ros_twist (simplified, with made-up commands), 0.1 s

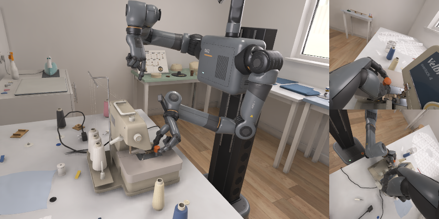R 520 -89 1123, 22 -52 -83, -16 82 -55, 0, tips 35 77 95, 30 110 121, 6 40 65, -13 38 60. L 509 169 864, 75 10 -65, 29 -94 19, 6, tips 17 -31 123, 25 -62 125, 6 -45 64, -14 -43 56. Base. Camera 849 767 1312, -47 -79 -38, -87 49 6

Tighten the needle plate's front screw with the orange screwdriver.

right_twist: {linear: {x: 0.000, y: 0.000, z: 0.000}, angular: {x: 0.00, y: 0.00, z: 0.00}}
right_gripper: {position: 0.000}
right_thumb: {thumb_x: 0.000, thumb_y: 0.000, thumb_z: 0.000}
right_index: {index_x: 0.000, index_y: 0.000, index_z: 0.000}
right_middle: {middle_x: 0.000, middle_y: 0.000, middle_z: 0.000}
right_ring: {ring_x: 0.000, ring_y: 0.000, ring_z: 0.000}
left_twist: {linear: {x: 0.005, y: 0.000, z: 0.003}, angular: {x: 0.00, y: 0.00, z: 0.04}}
left_gripper: {position: 0.000}
left_thumb: {thumb_x: 0.000, thumb_y: 0.000, thumb_z: 0.000}
left_index: {index_x: 0.000, index_y: 0.000, index_z: 0.000}
left_middle: {middle_x: 0.000, middle_y: 0.000, middle_z: 0.000}
left_ring: {ring_x: 0.000, ring_y: 0.000, ring_z: 0.000}
cmd_vel: {linear: {x: 0.000, y: 0.000}, angular: {z: 0.00}}
